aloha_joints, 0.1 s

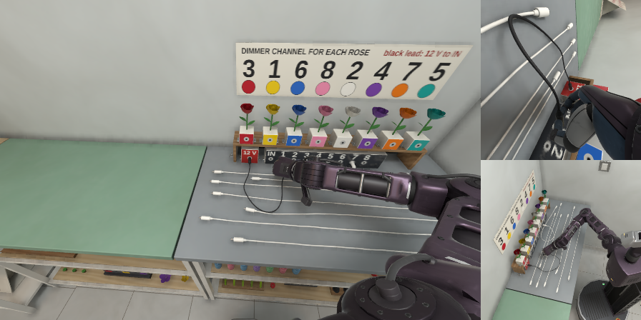R joints 37 80 -58 120 22 -46 3, 480 -362 63, 44 -60 -67, 73 67 -13, 3, tips 15 27 90, 16 48 92, 5 38 53, -8 35 48, -18 34 44. Torso joints 636. Base. Camera 126 -36 542, 67 -29 -68, -39 -92 0
[0.652, 1.404, -1.021, 2.092, 0.389, -0.807, 0.060, 0.03, 0.015, 0.027, 0.090, 0.016, 0.048, 0.092, 0.005, 0.038, 0.053, -0.008, 0.035, 0.048, -0.018, 0.034, 0.044, 0.636, 0.000, 0.000, 0.000]

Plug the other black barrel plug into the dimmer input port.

[0.769, 1.314, -1.101, 1.932, 0.595, -0.670, -0.271, 0.00, 0.017, 0.044, 0.082, 0.019, 0.031, 0.081, 0.005, 0.038, 0.052, -0.009, 0.035, 0.047, -0.018, 0.034, 0.043, 0.636, 0.000, 0.000, 0.000]
